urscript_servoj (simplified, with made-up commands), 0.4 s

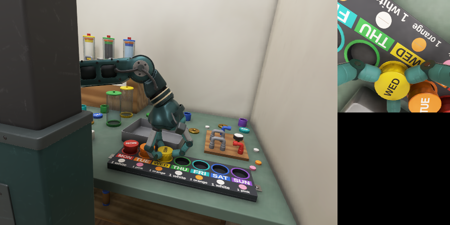R joints 68 -28 127 -13 -58 -159, 139 -203 28, 2 -4 -100, -6 100 -4, 36, tips 0 -27 136, 21 12 135, -24 14 135. Torso joints 785. Base. Camera -343 -299 317, 93 18 -31, 22 -97 9
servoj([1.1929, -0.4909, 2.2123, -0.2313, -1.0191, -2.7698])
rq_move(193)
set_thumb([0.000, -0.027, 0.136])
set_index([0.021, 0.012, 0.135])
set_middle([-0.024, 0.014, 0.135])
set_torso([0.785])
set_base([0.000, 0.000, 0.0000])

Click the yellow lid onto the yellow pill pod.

servoj([1.1883, -0.4832, 2.1439, -0.2445, -0.9628, -2.7481])
rq_move(219)
set_thumb([0.000, -0.008, 0.124])
set_index([-0.001, 0.002, 0.120])
set_middle([0.001, 0.002, 0.118])
set_base([0.000, 0.000, 0.0004])
